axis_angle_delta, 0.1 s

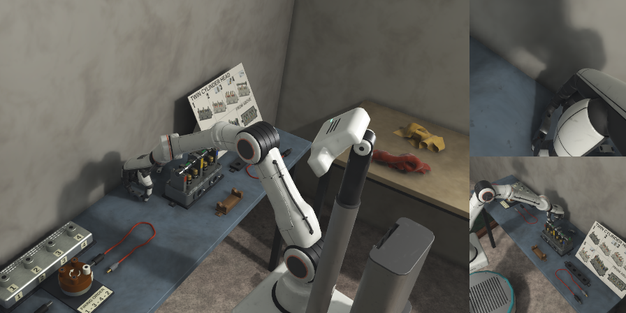R 782 5 862, -1 1 -100, 99 12 0, 32, tips 22 29 176, 21 104 178, 9 61 99, -14 57 89, -30 56 80. Base. Camera -359 993 2146, 47 -66 -59, -77 -64 9

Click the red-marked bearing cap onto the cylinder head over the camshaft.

position: -0.4 -0.1 3.1; gripper: 1.7; thumb: 0.3 3.8 -1.0; index: 0.6 -3.8 -1.1; middle: 0.0 0.0 -0.5; ring: 0.0 0.1 -0.4; little: 0.1 0.1 -0.2
base: 0.0 0.0 0.0
